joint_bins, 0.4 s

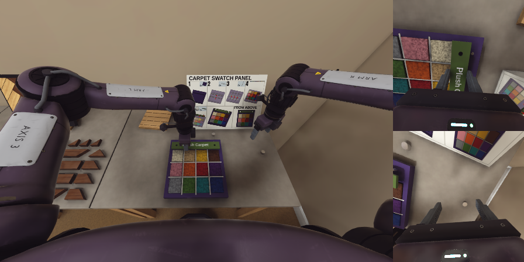R joints 116 50 -129 95 -70 15 -73, 505 -310 941, 0 0 -100, 44 -90 0, 84. L joints 98 16 -113 90 -70 7 74, 481 45 886, 0 1 -100, 100 0 0, 39. Torso joints 735. Base. Head -1 52. Camera 132 -2 1439, 62 -1 -79, -1 -100 0

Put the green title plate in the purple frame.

128 128 128 128 128 128 128 194 127 125 127 119 128 131 122 64 128 128 128 128 128 128
